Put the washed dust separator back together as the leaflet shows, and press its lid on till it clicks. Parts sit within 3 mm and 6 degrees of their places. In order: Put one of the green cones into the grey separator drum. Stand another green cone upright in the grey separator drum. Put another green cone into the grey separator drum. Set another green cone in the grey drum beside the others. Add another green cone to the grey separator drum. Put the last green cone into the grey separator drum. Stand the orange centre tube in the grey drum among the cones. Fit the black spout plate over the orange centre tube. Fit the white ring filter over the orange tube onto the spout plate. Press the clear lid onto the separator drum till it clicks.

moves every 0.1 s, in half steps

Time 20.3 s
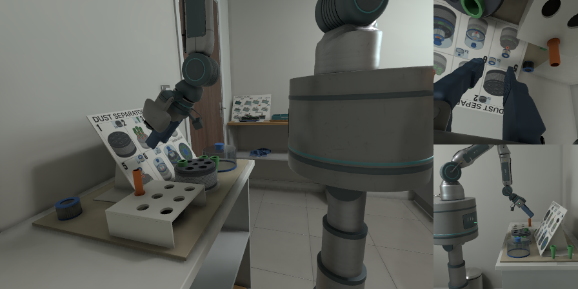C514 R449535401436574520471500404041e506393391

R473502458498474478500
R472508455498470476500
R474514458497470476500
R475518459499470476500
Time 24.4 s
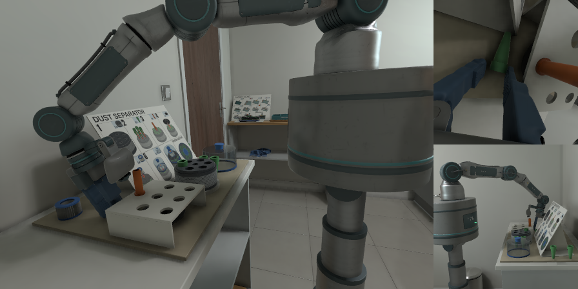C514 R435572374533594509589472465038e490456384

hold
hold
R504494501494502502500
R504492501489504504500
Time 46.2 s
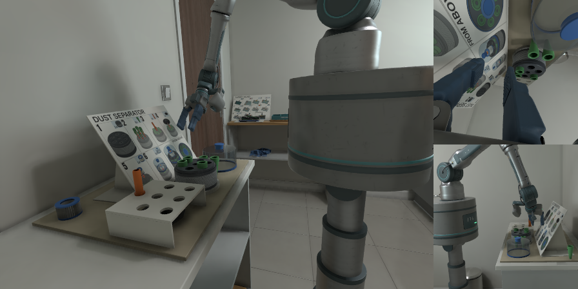C514 R470534465468576444586499449041e525402468

R476478599501520502500
R471478598503520501500
R468476596503520500500
R460474593501520502500
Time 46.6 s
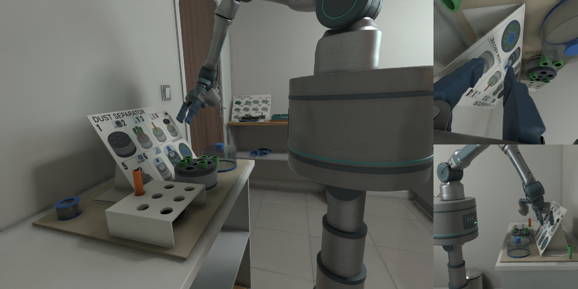C514 R464529486460577450578500437041e529405474

R454474589500518500500
R446480584500516500500
R441488577501516501500
R443504559501514501500
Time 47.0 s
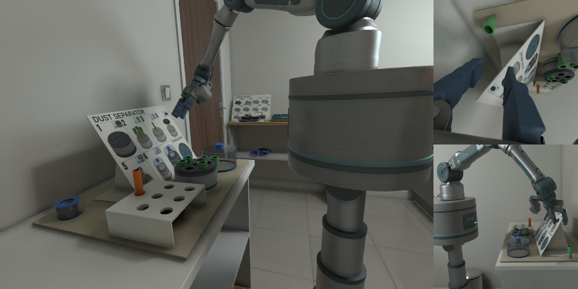C514 R453526505455577454570499429041e528414479

R450524535501512501500
R458548508501508501500
R465568485
R473574477
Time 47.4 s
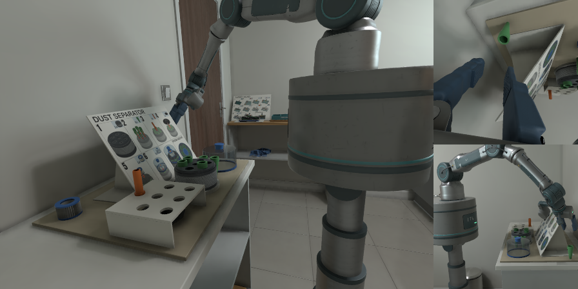C514 R443535509452577457566499425041e524427480

R480568477502502501500
R486552483
R491534489
R497518495
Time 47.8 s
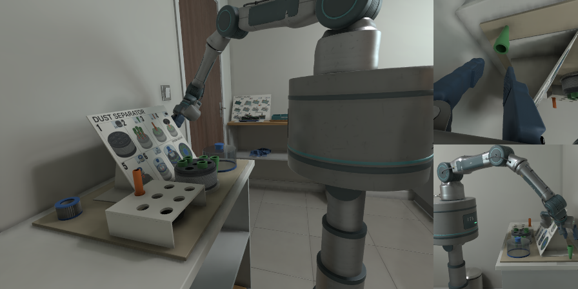C514 R439547506452577458565500424041e521436480

R500508497
hold
R500500497
hold
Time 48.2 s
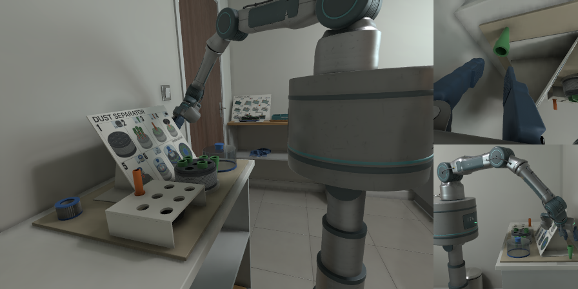C514 R439549506451577458565500424041e520437480

hold
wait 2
R503496497
R501496496
hold
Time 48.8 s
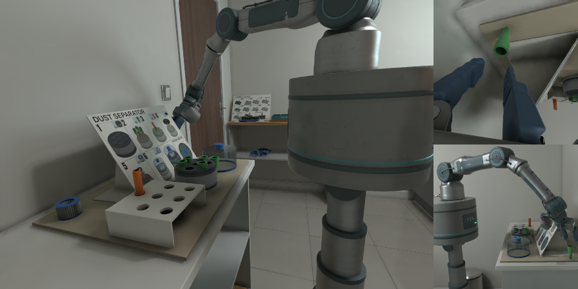C514 R439549506451577458565500424041e520437480

hold
hold
R503514497
R501530498
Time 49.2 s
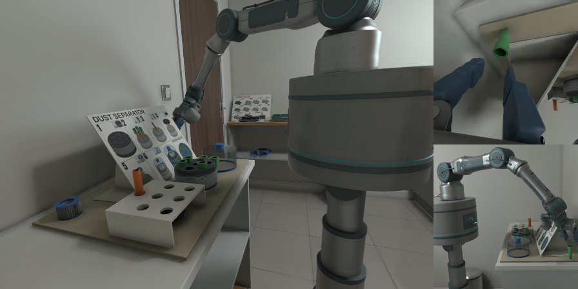C514 R439551506452577458565500424041e520438480

R501540498
R500536500502500501500
R500524500
R500512500
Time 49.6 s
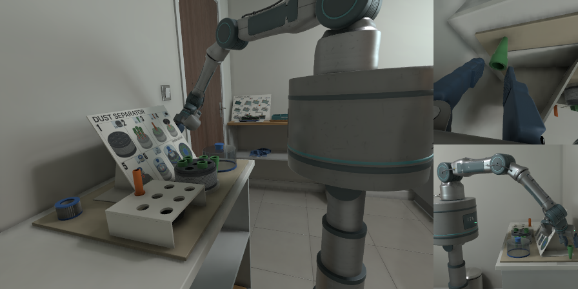C514 R438558506451577458566500425041e520446480

R500506500
hold
hold
R500496497
hold
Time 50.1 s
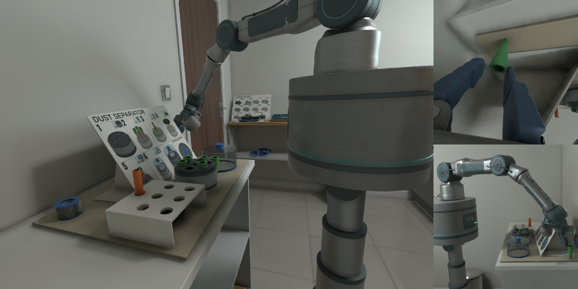C514 R438559507451577458565501424041e520447480

hold
R503498497500500500485
hold
hold
R501496498
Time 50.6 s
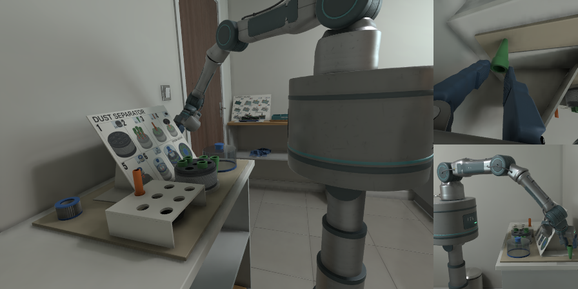C514 R438559506451577458566500424030e520447480

R501492498
R500472500
R500448503502502501494
R498422514503502503500
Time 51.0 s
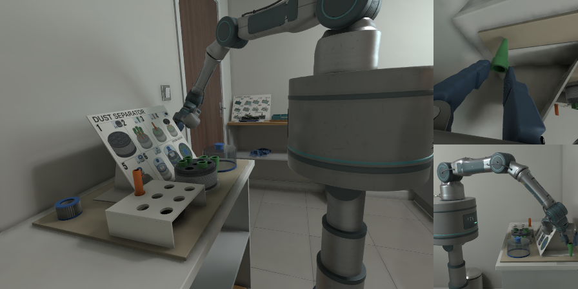C514 R438554507451577459565501424030e520443480

R498404524505504504500
R492394525507506504500
R488392516507510501500
R483392504507514498500
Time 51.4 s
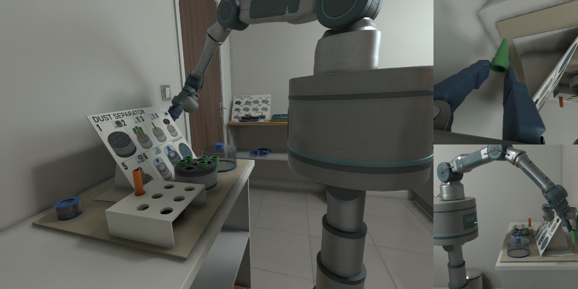C514 R436533512447577465561506421030e522425479

R480394493508516496500
R478394483508518496500
R479394474507522498500
R483396468507524497500
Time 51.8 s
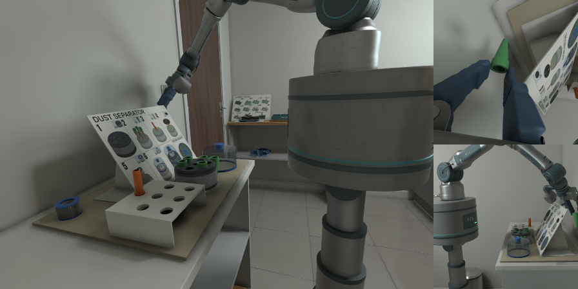C514 R432511510445580477549509413030e524405470

R487400461507524497500
R490410447504528498500
R494424431502532496500
R500448416500534496500
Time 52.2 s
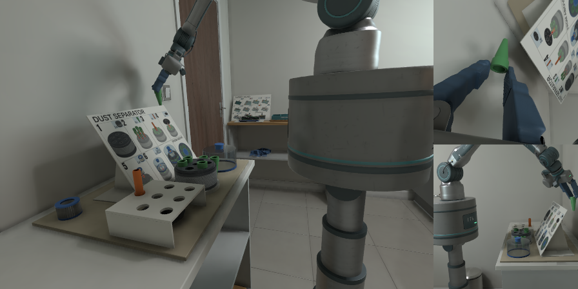C514 R429492499443582492530511405030e528386455

R507470406500536496500
R515496402497536495500
R520514400495534495500
R527528403495532495500
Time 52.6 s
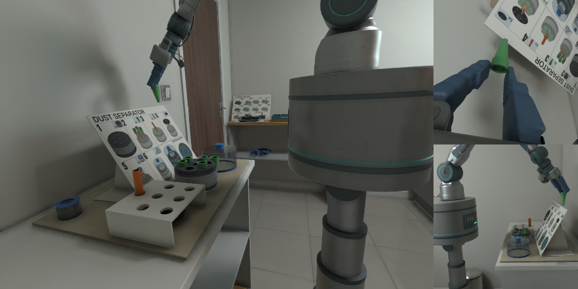C514 R432490479445583505504509401030e530375440

R531536407496530496500
R537542409498528496500
R542546411498526498500
R546546414498526500500
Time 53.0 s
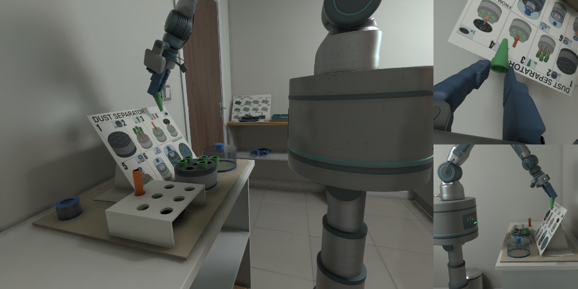C514 R438499459449585515483508402030e529372428

R548548417498524500500
R550548418500522502500
R551550419501520504500
R549550421502518506500
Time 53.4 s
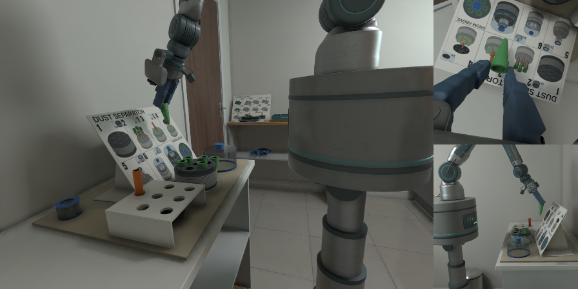C514 R448510442451584524467507406030e525372418

R550552424500516506500
R551554426500514506500
R549556426500512506500
R549554426499510509500
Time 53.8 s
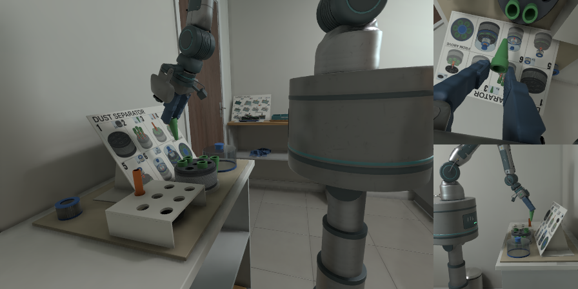C514 R458522425450581530456506410030e517378406

R552552429499508512500
R549542440498506510500
R543532452498504510500
R530520466
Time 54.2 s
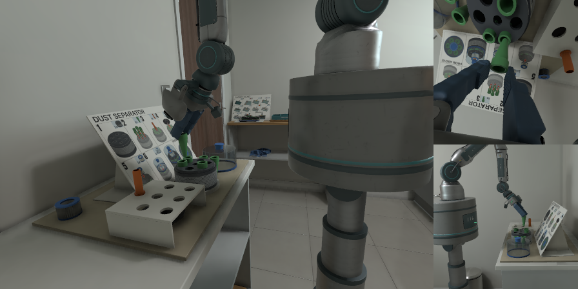C514 R467532412446578532451502413030e511387393

R521512480498500505500
R512504489
R508500493
hold
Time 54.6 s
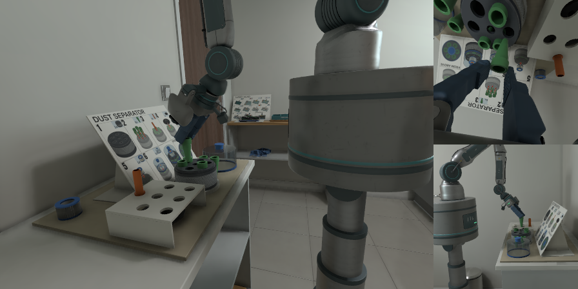C514 R470534409444577531451500413030e509389389

R504498500
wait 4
R504498503
R505498504
hold
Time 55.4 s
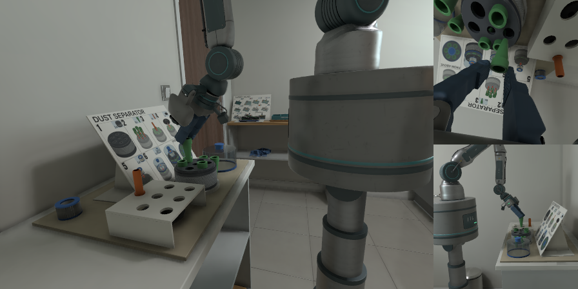C514 R470534409444577531451500413030e509390389

hold
hold
R504518500498500501500
R506538499497500504500
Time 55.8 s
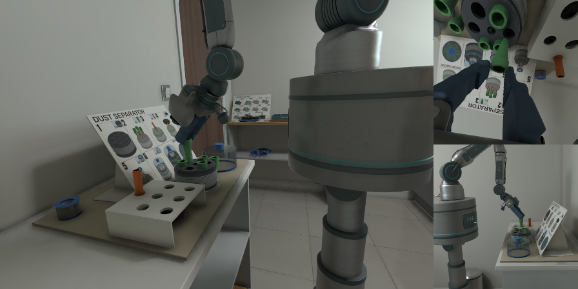C514 R470535409444577531451500413030e508391389

R506556499497500504500
R503564498
R503560498498500501500
R504548500
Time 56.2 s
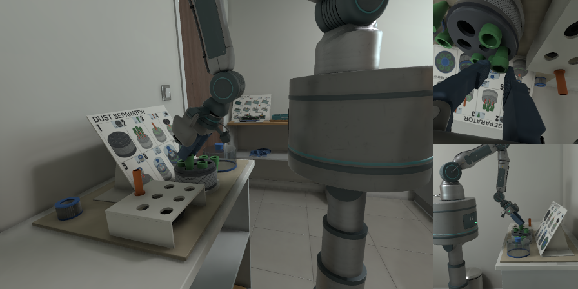C514 R470548409443576530451498413030e500405388

R504530500
R504518502
R504510502
hold
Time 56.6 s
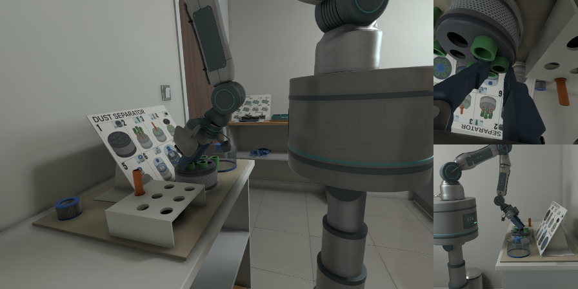C514 R470554409443576530451497413030e497410387

R503500501
hold
hold
R503500501500500500511
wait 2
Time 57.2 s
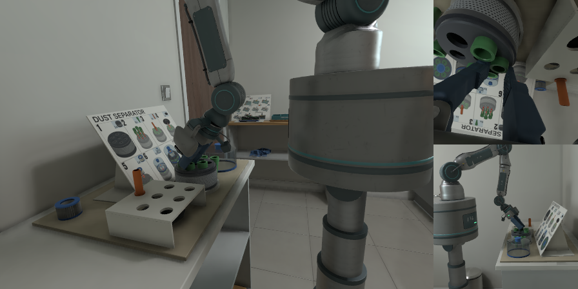C514 R470554409443576530451497413038e497411387

hold
R504486500
R503464498
R504448500501502502500
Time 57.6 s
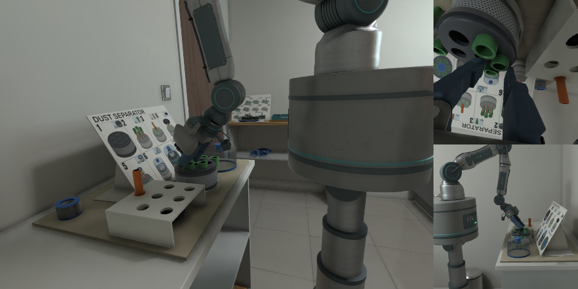C514 R470551409443576530451497413041e499408387

R507446508503506501500
R513460522504514502500
R521480541505522504500
R530498557509528506500
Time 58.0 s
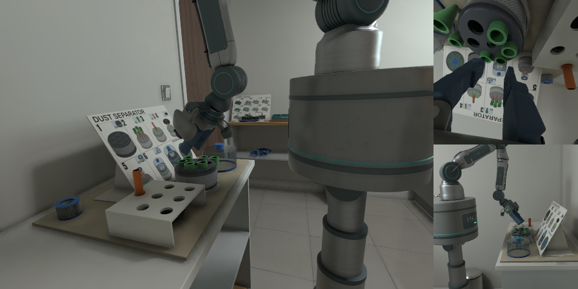C514 R473543413445575537443498418041e502401388

R535506566510532507500
R538508567511534507500
R540510569511534506500
R539510568510534507500
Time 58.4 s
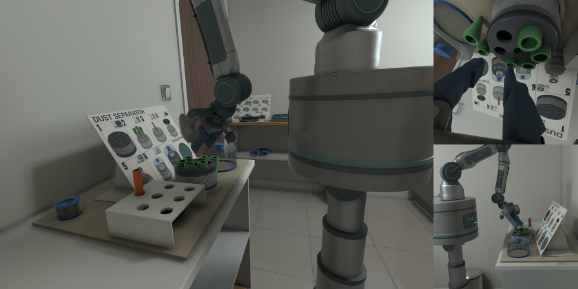C514 R480545427452569554425500433041e498407390

R540510566510534507500
R535506559511530506500
R529504549508524506500
R523504536505518503500
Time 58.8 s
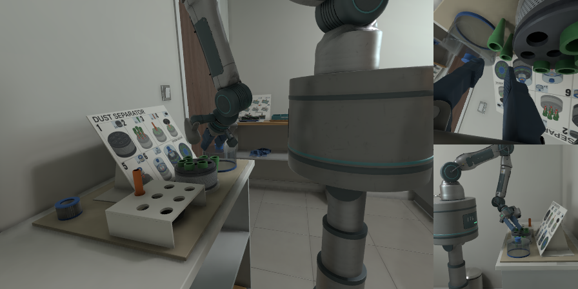C514 R487547440462563567413500451041e495413394

R517502523503512502500
R511500513504508502500
R507498508
hold
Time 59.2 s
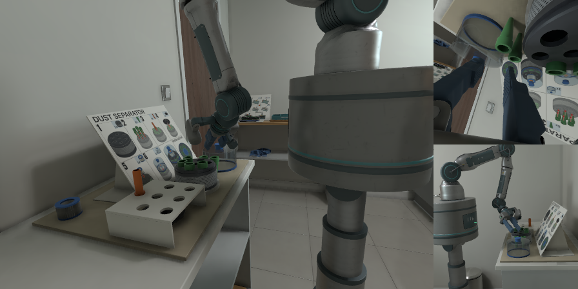C514 R489548443466562571410500457041e494415395

hold
hold
R504516497
R504534495
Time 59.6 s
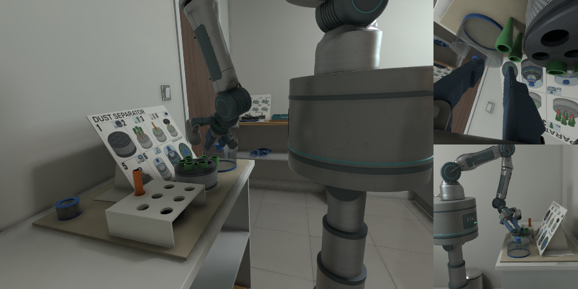C514 R489549443466562571410500457041e494417395

R504540497
R503536499
R506526501
R508516502
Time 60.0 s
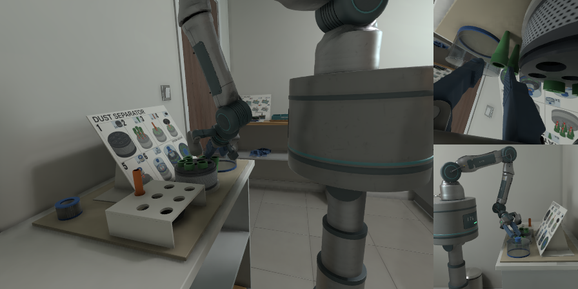C514 R489557443466561571410501457041e491425394

R506508501
hold
hold
hold
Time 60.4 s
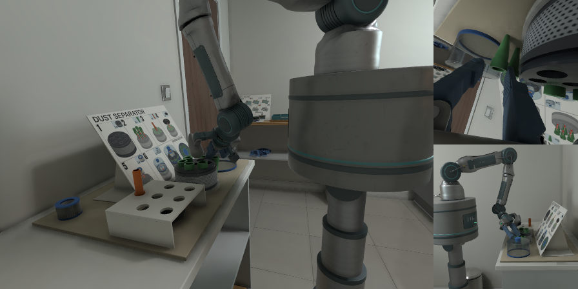C514 R489559443466562571410500457041e491427394

R502498501500500500484
hold
hold
R504498500
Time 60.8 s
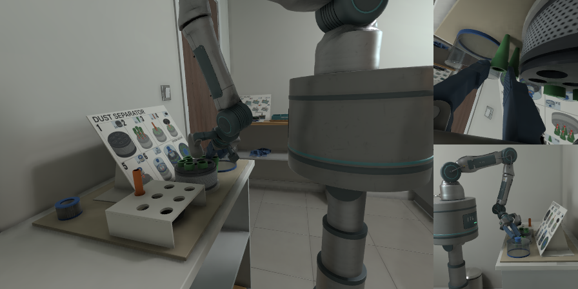C514 R489559443466562571410501457031e491427394

R505486498500502500500
R506468496500502500494
R509444491500508500500
R514426480500516500500
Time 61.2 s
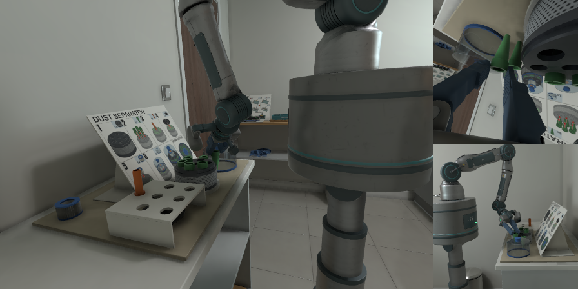C514 R490551442469562572408501461030e493420393

R510420469502524501500
R503428462502530501500
R492444457502532501500
R484458456500532500500
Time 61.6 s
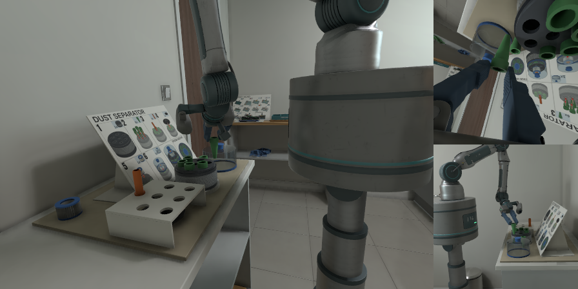C514 R490537433485561578402500481030e501404384

R481470459500528500500
R481478466500524500500
R487486474500518502500
R491490483500512502500
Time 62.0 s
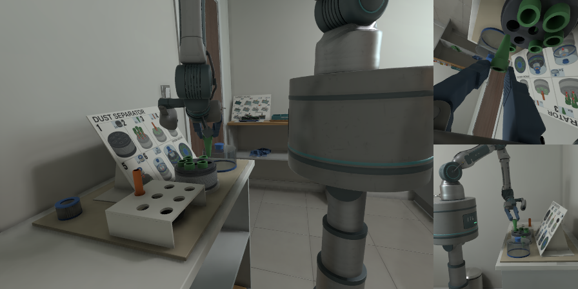C514 R486534426497561579400500497030e504401380

R496494492500506500500
R500496496
hold
hold
hold
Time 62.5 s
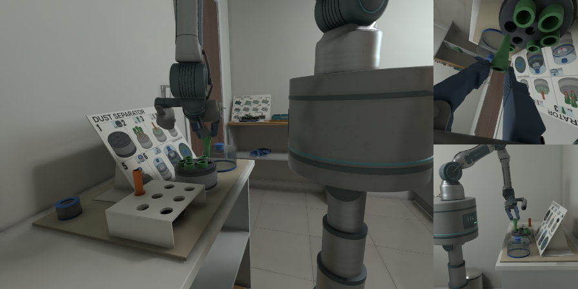C514 R485533425499561579400500498030e504401380

R504516500
R504538500
R504558500
R504566498500500500500
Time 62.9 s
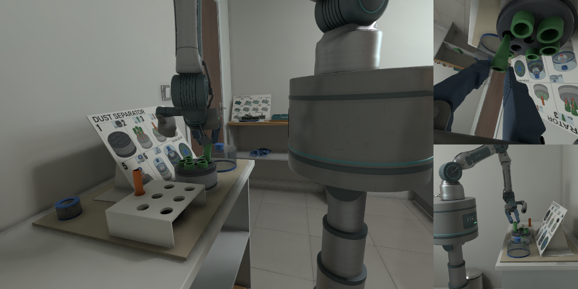C514 R485541425499561579400500498030e501408378

R504560500
R504548500
R504532500
R504520500
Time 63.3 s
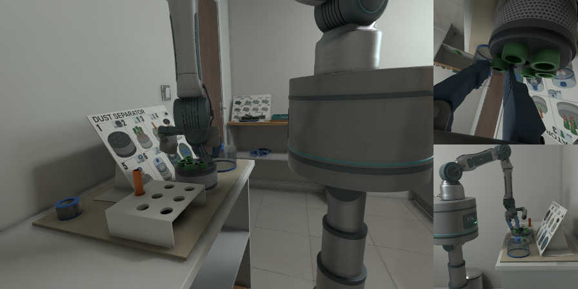C514 R485552425499561579400500499030e497418377

R504510502
R504504502
hold
hold
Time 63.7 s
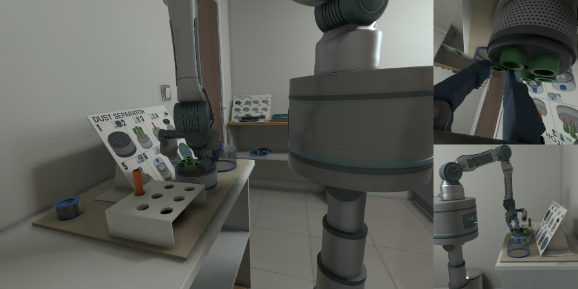C514 R485553425499561579400500498030e496420377

R504500502500500500510
hold
hold
R506496500
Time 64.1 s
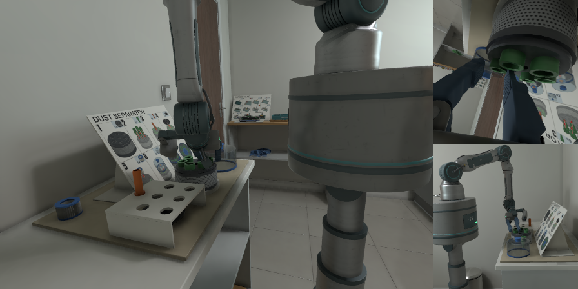C514 R485554425499561579400500498040e496420377

R504484500
R502466500
R498452504498502500500
R496448510
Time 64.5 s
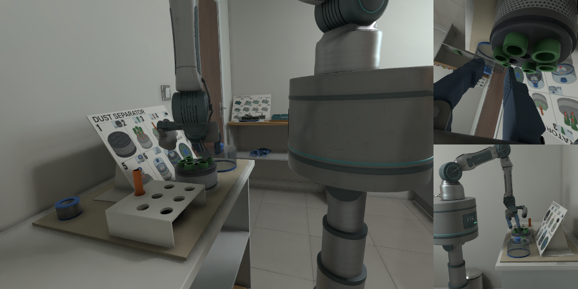C514 R485547426500562579400500499040e498414378

R494462526494506502500
R493486546488512502500
R490506564482516502500
R488518574478516503500
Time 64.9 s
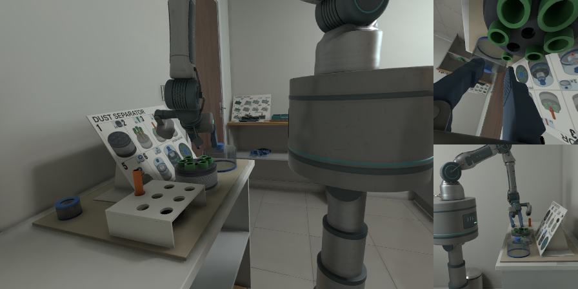C514 R482545436505569572400500508040e498408390

R489518571478516503500
R492514561482514502500
R493510543486510502500
R498506527490506501500
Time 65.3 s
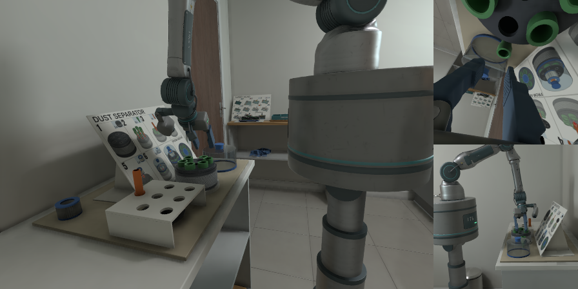C514 R480549448511578562401500517040e497407406

R500502514
R501500508498502502500
R501500504
hold
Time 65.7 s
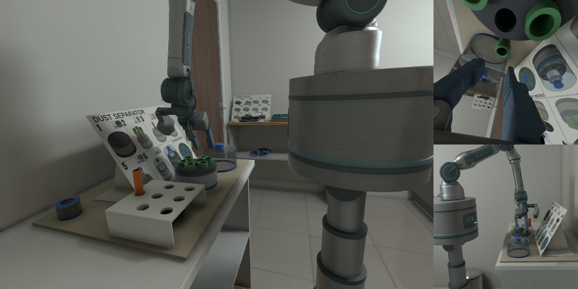C514 R479549450511579561402500518040e497406409

hold
hold
R504514501
R502532502
R502540500
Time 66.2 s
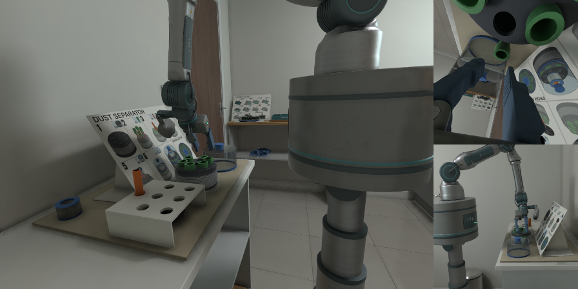C514 R479552450511579561402500518040e496410409

R504538499
R506526499500500500500
R506514499
R506506499
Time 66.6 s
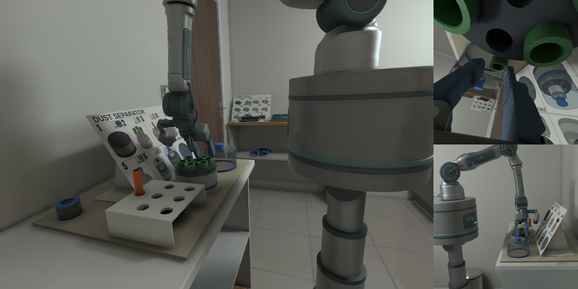C514 R480559450512579561402500519040e494416409

R504504501
hold
hold
hold
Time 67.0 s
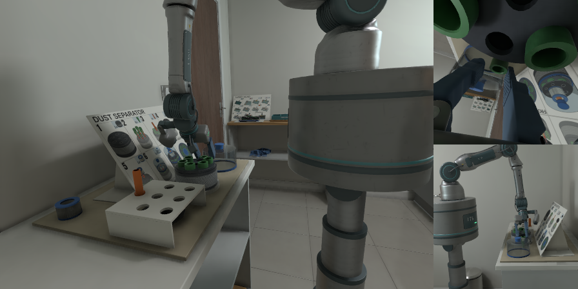C514 R480560450511579561402500519040e493416409

R504496499500500500485
hold
hold
hold
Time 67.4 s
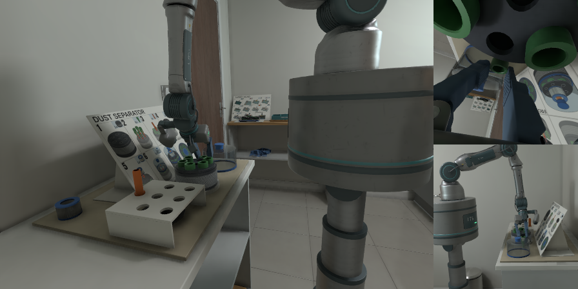C514 R480560450512579561402500518031e493416409

hold
hold
R502486500500498500494
R504464497500494500500
R505448495500486500500
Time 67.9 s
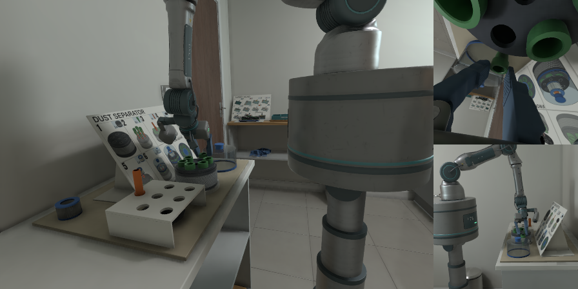C514 R480555449510579561401500515031e494413409

R505446491500476500500
R502448488500468500500
R501452484500464500500
R502458484500462500500
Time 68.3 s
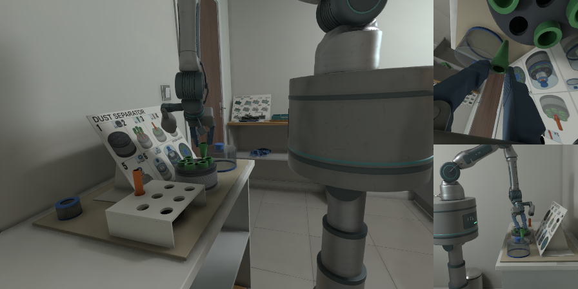C514 R480545446495579561400500491031e500402407

R501466484500462500500
R500472484500462500500
R500476482500462500500
R501480482500462500500
